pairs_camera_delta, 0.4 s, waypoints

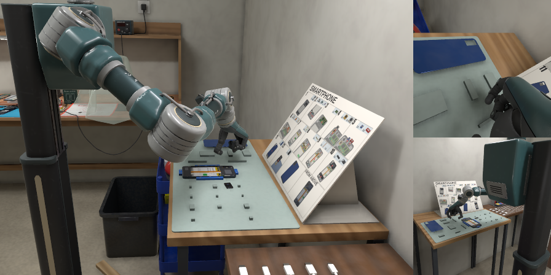R 69 55 1126, -17 93 33, 74 -10 67, 33, tips 16 14 109, 15 80 111, 6 44 74, -9 40 66, -21 39 59. Base. Camera 1306, 2 -94 -33

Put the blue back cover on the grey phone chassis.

position x=+39 y=-32 z=+92 rotation rx=+3.5 ry=-32.2 rz=-15.4 grip=+1 thumb thumb_x=+0 thumb_y=-1 thumb_z=+0 index index_x=+0 index_y=+0 index_z=+0 middle middle_x=+0 middle_y=+0 middle_z=+0 ring ring_x=+0 ring_y=+0 ring_z=+0 little little_x=+0 little_y=-1 little_z=+1 | base forward=+0 left=+0 turn_left=+0.0
